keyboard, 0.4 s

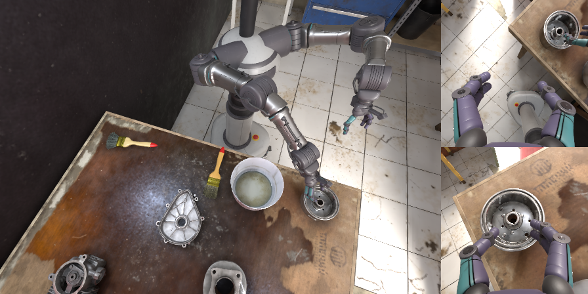R 308 717 162, 43 77 -47, -73 -1 -68, 39, tips 0 -25 96, 8 25 97, -8 25 97. L 414 603 340, 13 93 -35, -93 0 -36, 59, tips 0 35 96, 8 -35 97, -8 -34 97. Camera 796, -1 91 42, 100 1 0

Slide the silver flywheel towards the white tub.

R> d5 f5 l1
